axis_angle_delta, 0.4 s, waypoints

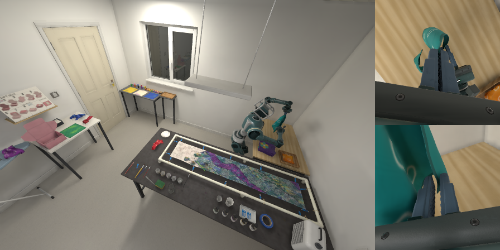R 476 286 1007, 22 96 -17, 97 -22 0, 9. L 434 306 1232, 30 30 -91, 70 -71 0, 2. Base. Camera -397 -1627 2221, -24 71 -66, 93 37 6

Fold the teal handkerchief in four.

right gripper: 0.8
left position: 0.0 0.0 0.0; gripper: 0.3
